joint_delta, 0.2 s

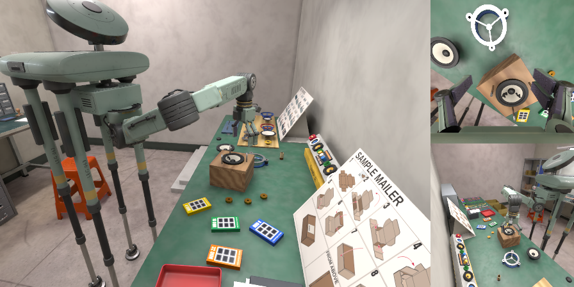R joints 18 113 -81 103 -66 93 26, 598 291 162, 0 0 -100, 88 -47 0, 111. Torso joints 610. Base. Camera 947 -542 533, -47 79 -40, 87 50 -2

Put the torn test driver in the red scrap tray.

R580496528563511503488500
